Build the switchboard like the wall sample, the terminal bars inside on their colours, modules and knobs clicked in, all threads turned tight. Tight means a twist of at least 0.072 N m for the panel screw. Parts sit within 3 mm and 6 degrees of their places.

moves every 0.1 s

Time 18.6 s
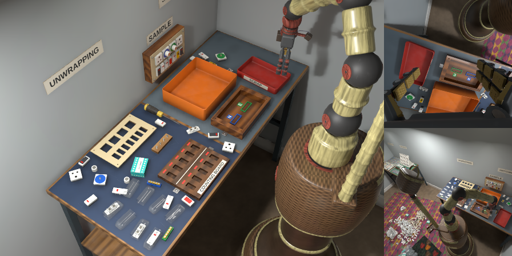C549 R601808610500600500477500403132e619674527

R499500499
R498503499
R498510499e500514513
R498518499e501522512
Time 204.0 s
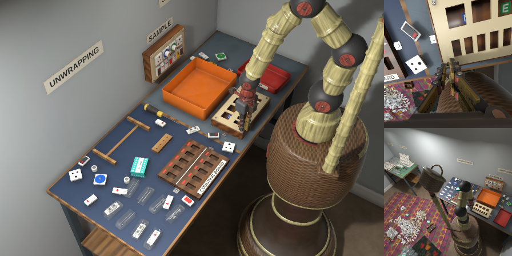C549 R557855560500600501569500572007e593689545

R501505501
R501504501
hold
R501501501
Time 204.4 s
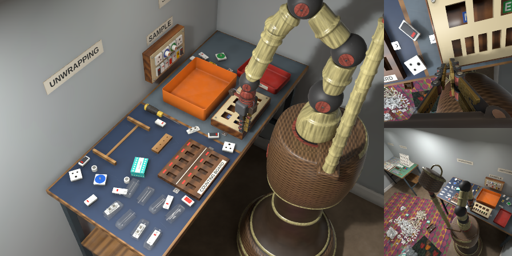C549 R558857559500600501569500573008e591690546

hold
hold
R501500501500514500500
R500500501500529500500
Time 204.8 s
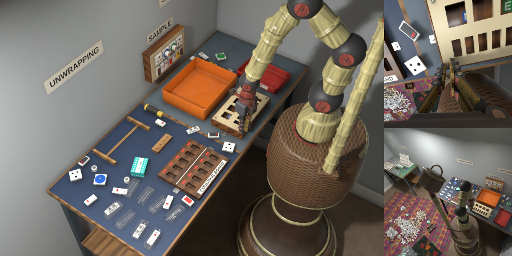C549 R558857559500600501573500568007e591690546

R499501500500545500500
R499501500500554500500
R499501500500559500500
R499500501500560500500
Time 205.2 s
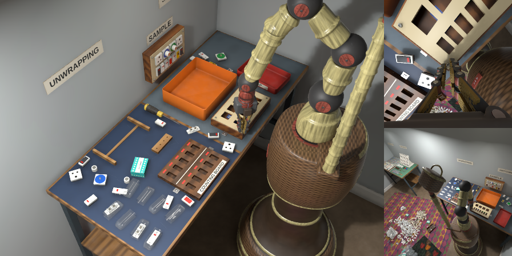C549 R557857559500600501600500507007e591690546

R499500501500561500500
R499501502500561500500
R499500502500560500500
R500500502500560500500
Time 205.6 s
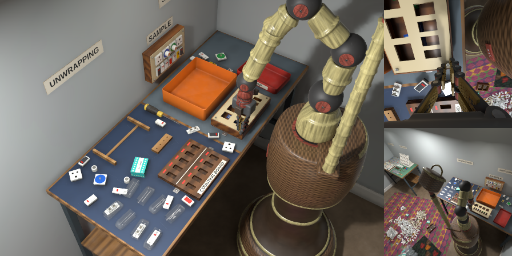C549 R556857559501600500572500431007e591690546

R500500502500561500500
R501500503500561500500
R501500503500561500500
R501500502500560500500
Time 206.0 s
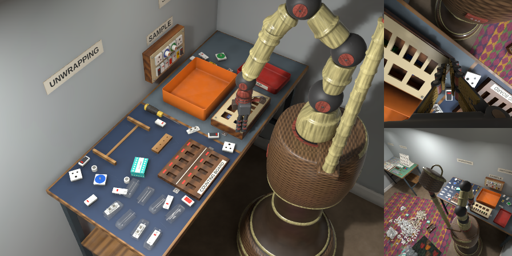C549 R555857560501600500498500400007e591691546

R502500502500560500500
R502500502500561501500
R503500502500561501500
R503500501500560500500
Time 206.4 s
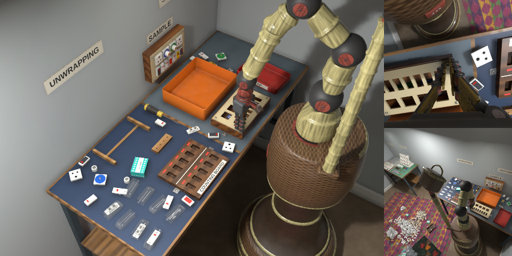C549 R556857561500600499425500434007e591691547

R503500501500560500500
R503501501500561500500
R503500500500561501500
R503500500500561500500
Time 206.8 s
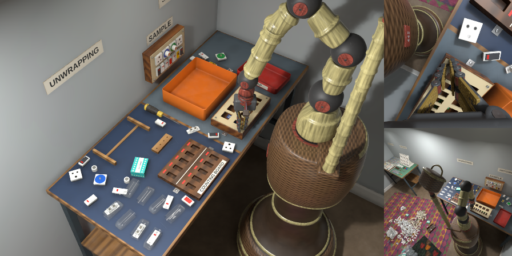C549 R557857562500600499401500511007e591690547

R502500499500560500500
R502500499500560500500
R502500499500561501500
R502500499500561501500
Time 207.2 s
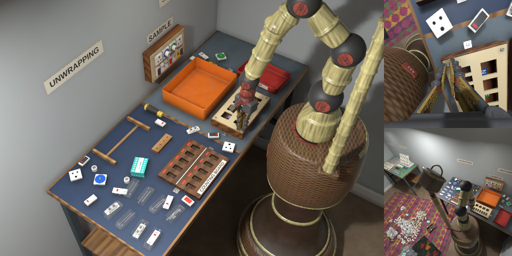C549 R558857561499600500441500580007e591690547

R501500498500561500500
R501500499500556500500
R500500499500537500500
R500500500500516501500
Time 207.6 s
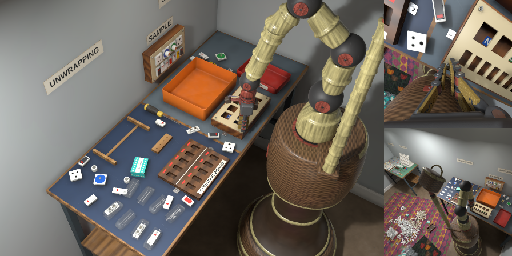C549 R558857560500600500508500600007e591690547

hold
hold
R501499500500500500500
hold
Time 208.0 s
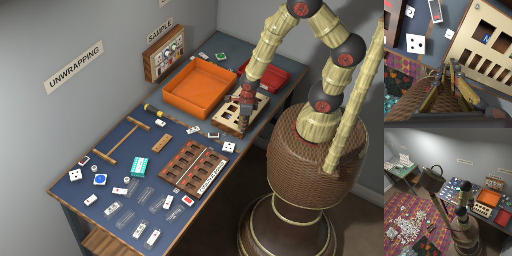C549 R558857560499600500511500599007e591690547

hold
hold
R501499500500500500510
R501499501500500500508
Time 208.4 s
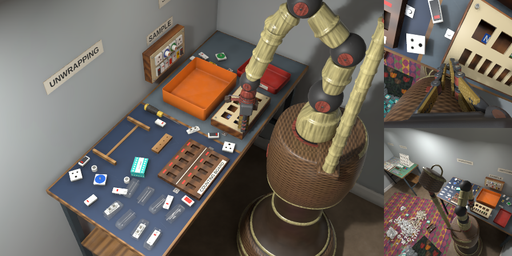C549 R558857560500600500511500599008e591690547

R500500501
hold
hold
hold
hold
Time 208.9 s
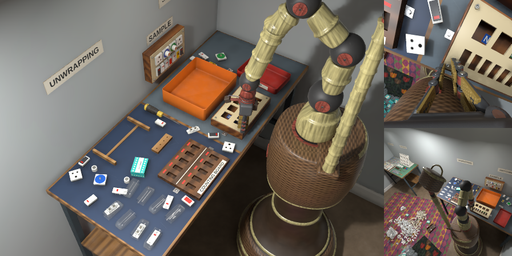C549 R558857560500600500511500599016e591690547

R501498501
hold
R501498501500487500500
R501498501500470500500
R501498502500454500500
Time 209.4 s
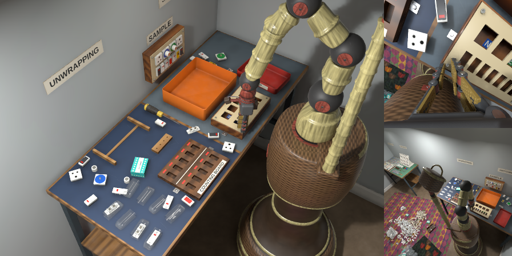C549 R558857561500600500492500600016e591690547

R500499503500446500500
R499499503500441500500
R499499502500440500500
R499498501500439500500
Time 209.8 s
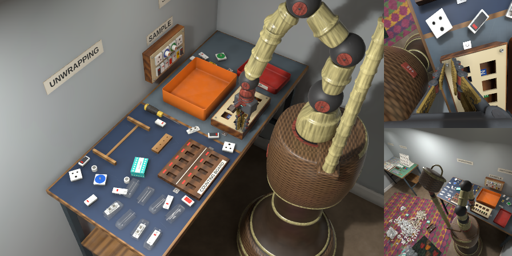C549 R557857562500600500424500565016e591690548

R499499501500439500500
R498499500500439500500
R498499500500440500500
R498498499500440500500
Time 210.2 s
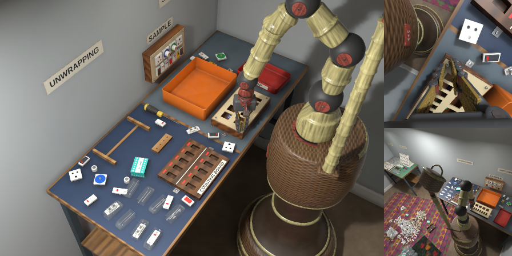C549 R556857562500600500401500487016e590690548

R499498499500440500500
R499499499500440500500
R499499498500439500500
R500499498500439500500
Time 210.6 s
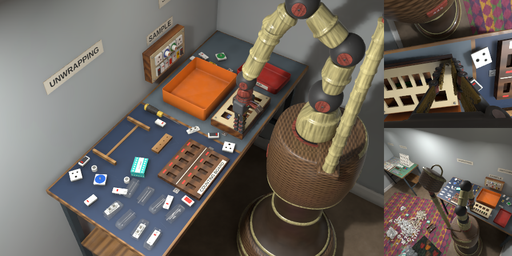C549 R555857561501600500443500418016e590691547

R500498498500440501500
R501498497500440501500
R501499497500440500500
R502499497500439500500
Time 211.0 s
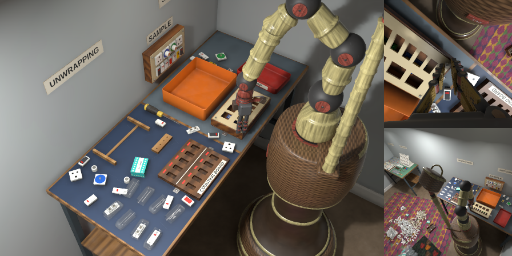C549 R555857560500600500523500403016e590690546

R502499498500439500500
R503498499500440501500
R504499499500440500500
R505499499500440500500
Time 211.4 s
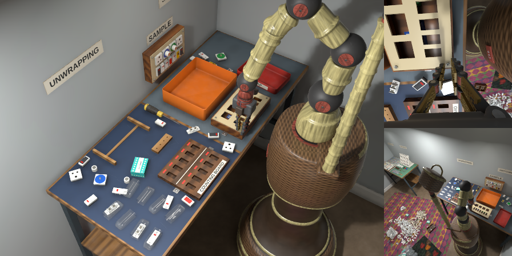C549 R556857559500600500588500452016e591690546

R505499499500439500500
R504499500500440500500
R504499501500440500500
R504499502500440500500
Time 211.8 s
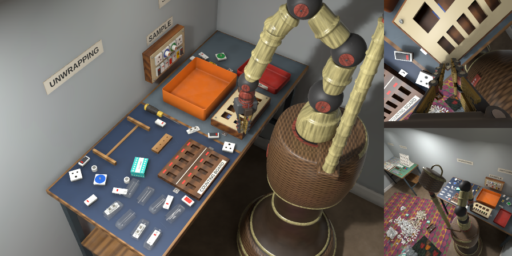C549 R557857559500600500595500533016e591690546

R504498503500441500500
R503498502500458500500
R501499501500480500500
hold
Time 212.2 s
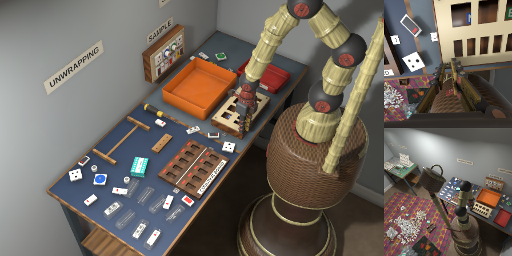C549 R558857559501600500561500579016e591690546

hold
hold
R502498500500501500484
hold
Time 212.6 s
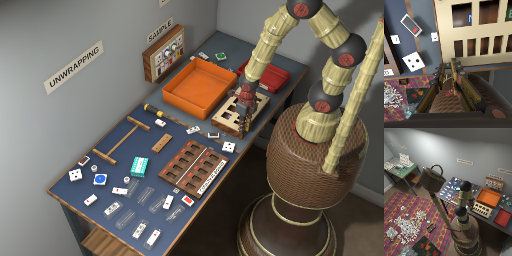C549 R558857559501600500561499579016e591690546

hold
R500499501
R500499501500501501500
R501499501500504501500
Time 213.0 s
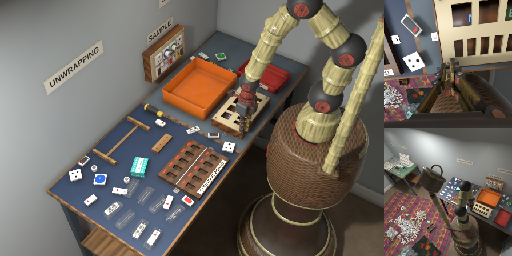C549 R558857559500600500562500579008e591690546

R500499501500514500500
R500499500500526500500
R499499500500541500500
R498499500500553501500
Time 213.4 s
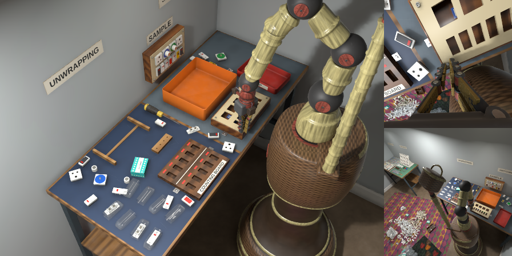C549 R557857559500600500588500547007e591690546

R498499500500560500500
R498499500500562500500
R498499501500562500500
R498499502500562501500
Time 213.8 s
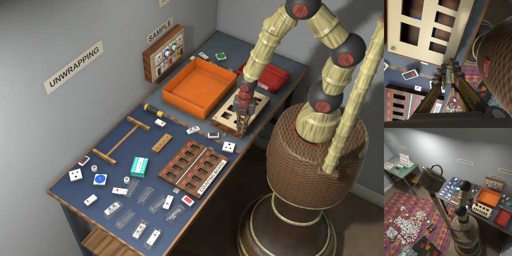C549 R556857559500600500594500465007e590690546

R498498502500561501500
R499498503500561500500
R499498503500561500500
R500498503500562500500
